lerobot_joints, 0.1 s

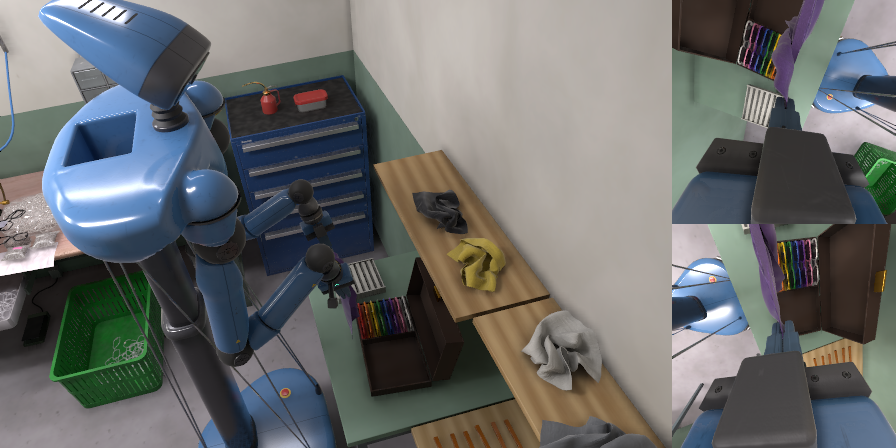R joints -17 -14 141 8 -108 -66, 356 -102 349, 27 22 -94, 96 -9 26, 5. L joints -15 -14 139 12 -108 -65, 353 99 336, 23 -26 -94, -97 -11 -21, 2. Torso joints 841. Base. Camera 201 -1064 1463, 12 75 -66, 97 -24 -9
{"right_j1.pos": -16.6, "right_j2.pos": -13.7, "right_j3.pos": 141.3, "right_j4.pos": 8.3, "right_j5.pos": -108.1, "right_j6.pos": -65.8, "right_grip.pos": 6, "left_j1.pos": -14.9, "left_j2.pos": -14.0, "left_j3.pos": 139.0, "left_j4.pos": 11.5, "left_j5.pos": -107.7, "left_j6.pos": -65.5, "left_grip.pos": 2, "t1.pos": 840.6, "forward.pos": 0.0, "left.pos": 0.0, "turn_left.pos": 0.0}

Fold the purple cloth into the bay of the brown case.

{"right_j1.pos": -18.6, "right_j2.pos": -11.3, "right_j3.pos": 142.3, "right_j4.pos": 5.9, "right_j5.pos": -109.5, "right_j6.pos": -59.3, "right_grip.pos": 0, "left_j1.pos": -12.8, "left_j2.pos": -14.3, "left_j3.pos": 139.0, "left_j4.pos": 14.8, "left_j5.pos": -105.8, "left_j6.pos": -58.5, "left_grip.pos": 0, "t1.pos": 840.6, "forward.pos": 0.0, "left.pos": 0.2, "turn_left.pos": 0.0}
